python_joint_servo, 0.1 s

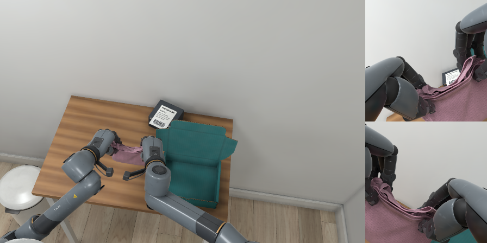R joints 64 64 -76 120 15 -46 93, 616 -33 236, 35 30 -89, 89 18 42, 3, tips 17 39 123, 24 58 124, 6 58 125, -13 52 121. L joints 22 13 -28 119 -8 -76 45, 605 65 234, 41 -20 -89, -91 -6 -40, 2, tips 16 -34 125, 24 -53 126, 6 -52 125, -13 -48 121. Torso joints 636. Base. Camera -11 -246 1323, 58 9 -81, 25 -97 8
right.servo_j([1.121, 1.123, -1.320, 2.099, 0.259, -0.808, 1.627])
right.gripper.move(0.003)
right.move_thumb(0.017, 0.039, 0.123)
right.move_index(0.024, 0.058, 0.124)
right.move_middle(0.006, 0.058, 0.125)
right.move_ring(-0.013, 0.052, 0.121)
left.servo_j([0.379, 0.227, -0.491, 2.078, -0.133, -1.324, 0.779])
left.gripper.move(0.002)
left.move_thumb(0.016, -0.034, 0.125)
left.move_index(0.024, -0.053, 0.126)
left.move_middle(0.006, -0.052, 0.125)
left.move_ring(-0.013, -0.048, 0.121)
torso.move(0.636)
base.move(0.000, 0.000, 0.000)

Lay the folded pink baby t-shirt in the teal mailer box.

right.servo_j([1.107, 1.187, -1.313, 2.092, 0.277, -0.738, 1.609])
right.gripper.move(0.000)
right.move_thumb(0.021, 0.064, 0.111)
right.move_index(0.024, 0.043, 0.118)
right.move_middle(0.006, 0.049, 0.121)
left.servo_j([0.443, 0.238, -0.554, 2.019, -0.147, -1.325, 0.861])
left.gripper.move(0.000)
left.move_thumb(0.020, -0.068, 0.110)
left.move_index(0.022, -0.034, 0.117)
left.move_middle(0.006, -0.041, 0.120)
